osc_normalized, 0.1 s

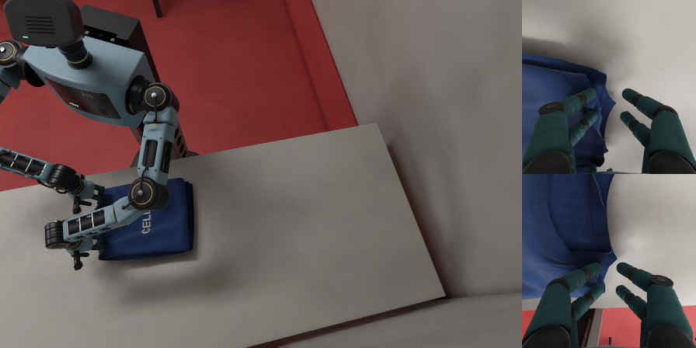R 336 -2 76, -3 7 -100, 39 -92 -7, 19, tips 18 -18 130, 19 18 131, -19 18 131, -19 -17 130. L 503 76 75, -4 7 -100, 51 -86 -8, 34, tips 19 25 131, 19 -25 131, -19 -25 131, -19 25 131. Base. Camera 568 651 1362, -37 -6 -93, -29 96 5

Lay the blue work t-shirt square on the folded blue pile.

[0.003, -0.010, 0.001, -0.011, -0.010, 0.007, 0.66, 0.000, 0.000, 0.000, 0.000, 0.000, 0.000, 0.000, 0.000, 0.000, 0.000, 0.000, 0.000, 0.003, -0.008, 0.001, -0.011, -0.010, 0.000, 0.39, 0.000, 0.000, 0.000, 0.000, 0.000, 0.000, 0.000, 0.000, 0.000, 0.000, 0.000, 0.000, 0.000, 0.000, 0.000]
